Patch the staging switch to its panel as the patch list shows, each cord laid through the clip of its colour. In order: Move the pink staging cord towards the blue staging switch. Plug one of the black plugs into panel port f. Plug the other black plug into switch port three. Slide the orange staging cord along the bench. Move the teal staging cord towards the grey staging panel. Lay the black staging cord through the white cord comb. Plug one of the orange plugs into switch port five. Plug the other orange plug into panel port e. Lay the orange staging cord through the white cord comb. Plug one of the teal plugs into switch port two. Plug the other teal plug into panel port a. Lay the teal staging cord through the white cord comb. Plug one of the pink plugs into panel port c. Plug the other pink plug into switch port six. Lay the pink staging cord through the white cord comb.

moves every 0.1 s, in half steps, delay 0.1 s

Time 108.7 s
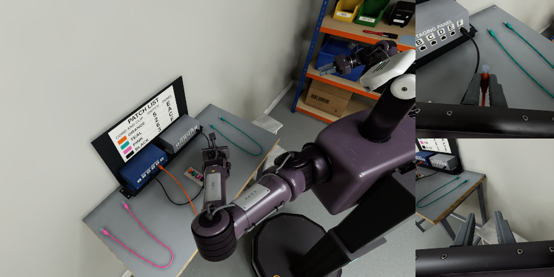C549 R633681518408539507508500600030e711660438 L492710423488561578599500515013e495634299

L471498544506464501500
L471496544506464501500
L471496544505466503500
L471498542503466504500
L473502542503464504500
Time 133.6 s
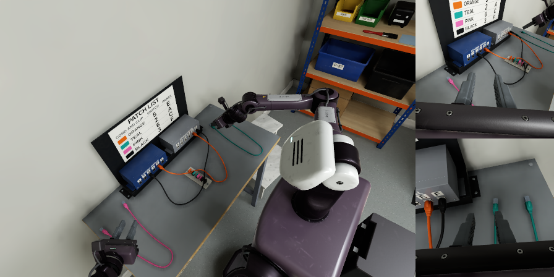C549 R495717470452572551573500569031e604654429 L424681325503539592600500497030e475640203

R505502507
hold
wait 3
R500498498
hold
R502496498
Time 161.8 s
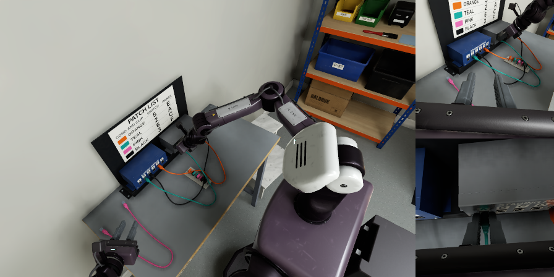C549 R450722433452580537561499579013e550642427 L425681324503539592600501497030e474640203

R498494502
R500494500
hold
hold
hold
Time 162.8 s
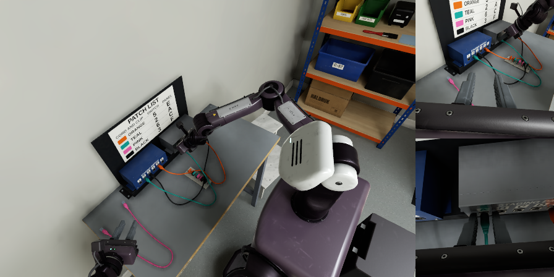C549 R449722433450578539561500579023e552642428 L424681324503539592600500497030e475640203

hold
R506498499
R517502491505500503500
R529508480508498509500
R536512475508498511500
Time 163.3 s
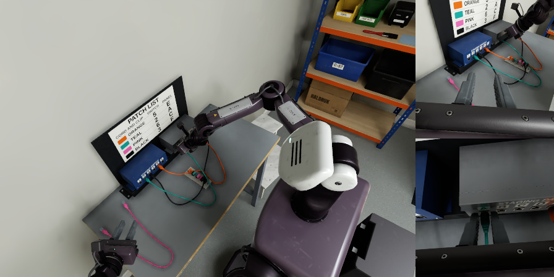C549 R450722432449576540561500579019e553642429 L424681324503539592600500497030e475640203

R535510477506500511500
R522506486
hold
hold
R502500500500500500481
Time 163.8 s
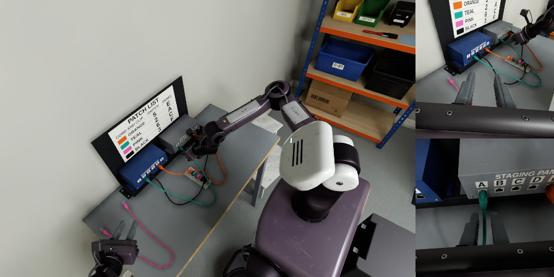C549 R457724427444571543561500579019e559644431 L424681324503539592600500497030e475640203

hold
hold
hold
R502498502
hold
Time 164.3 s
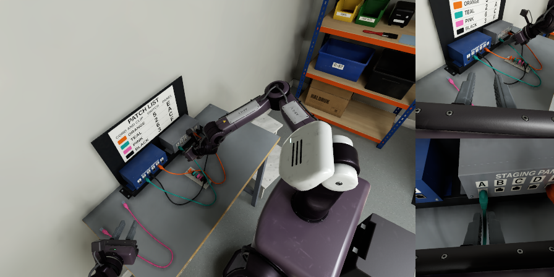C549 R457724427444571543561500579005e559644430 L424681324503539592600500497030e475640203

hold
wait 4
R498498502
R495498505
R493498507
R490498510
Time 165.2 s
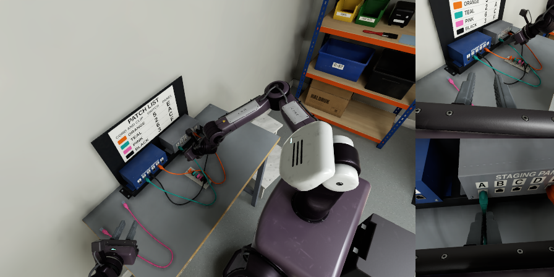C549 R456724427444571543561500579005e558644430 L424681324503539592600500497030e475640203

R486496513
R484494515
R482494515
R479494518503500504500
hold
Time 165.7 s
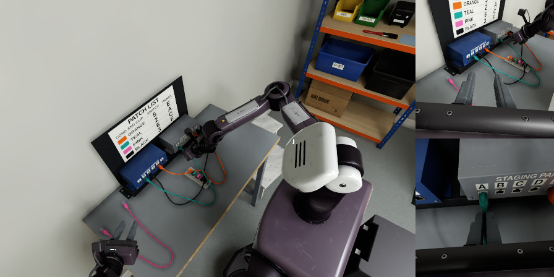C549 R456725428445572542560500580005e557644430 L425681324503539592600501497030e475640203

R481494518
R492496510
R502498502
R502498500
hold
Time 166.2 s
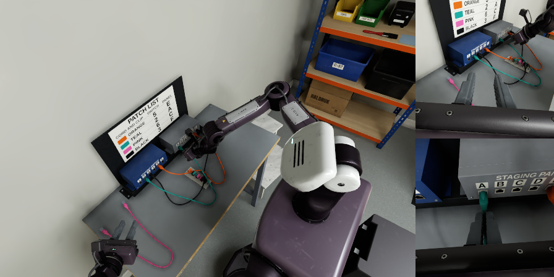C549 R456725427444571542560500580005e558644430 L424681324503539592600500497030e475640203

hold
hold
R502498500500500500500
hold
hold
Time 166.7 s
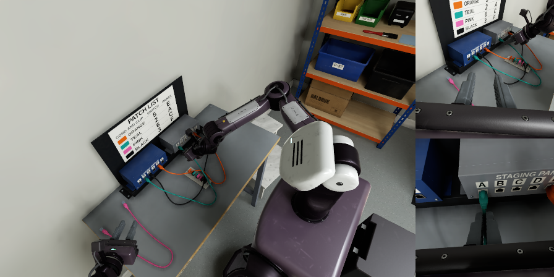C549 R456724427445571543561499580005e558644430 L424681324503539592600500497030e475640203

hold
hold
R502498500
hold
hold
hold
R502498500500500500515
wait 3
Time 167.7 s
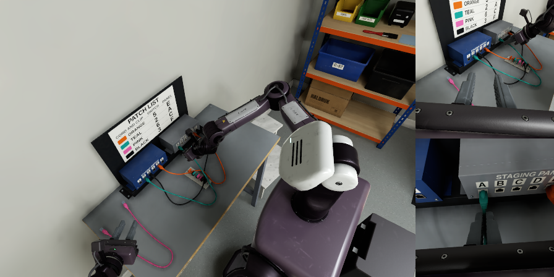C549 R456724427445571543561499580009e558644430 L424681324503539592600500497030e475640203

R504500501
R504500501
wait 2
R504496499
R511478494500500502500
R518460489501498504500
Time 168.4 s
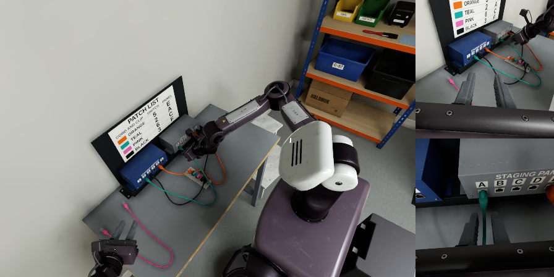C549 R457724427445571543561499580020e558644430 L424681324503539592600500497030e475640203

R525448481500488502500
R528444477500476500500
R529452482500468502500
R529460491501466504510
R537462501503466508500
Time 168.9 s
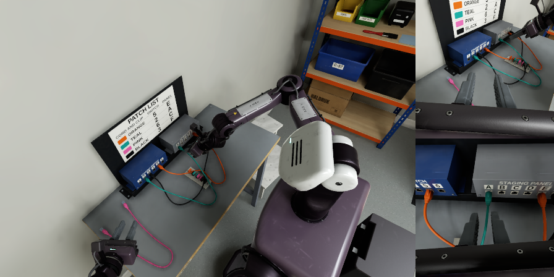C549 R462712422437570534547500588020e571639433 L424681324503539592600500497030e475640203

R548460509504466511500
R559456514503466516500
R564452515503466518500
R564452515503468518500
R564454515501468518500
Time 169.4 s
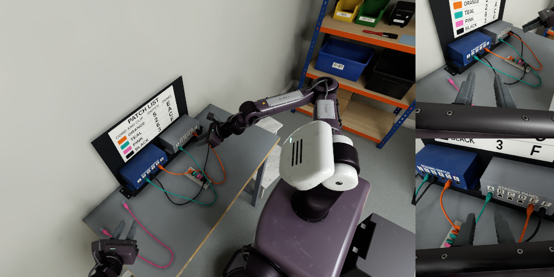C549 R478699425421560511514500599030e610644427 L424681324503539592600500497030e475640203

R563456513501468518500
R563454513499468516500
R565454512497466517500
R566456514497468517500
R559460512497472515500
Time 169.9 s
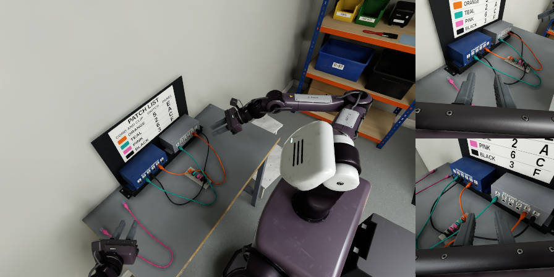C549 R495686428412545485483500599030e630649414 L424681324503539592600500497030e475640203

R548466509496476511500e517512481
R527482505497486507500
hold
hold
hold
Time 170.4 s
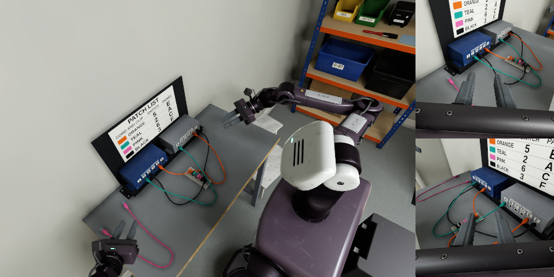C549 R504681430412538472469500595030e633651411 L424681325503539592600500497030e475640203

R502498498
hold
R500498498
R499500496
hold
hold
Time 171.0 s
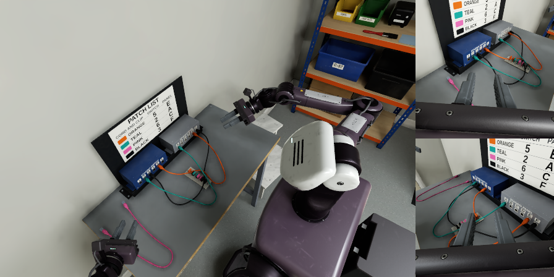C549 R503681430412539472470500595030e633651411 L424681325503539592600500497030e475640203

hold
B500497500
B500486500
R502498502 B500472500
B499459500
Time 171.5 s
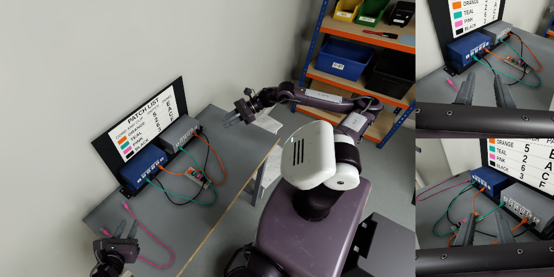C549 R505680433412539472469500595030e636651416 L426682328503539592600500497030e478640208

B499451499
B499447499
B499448499
B499454500
B499464500
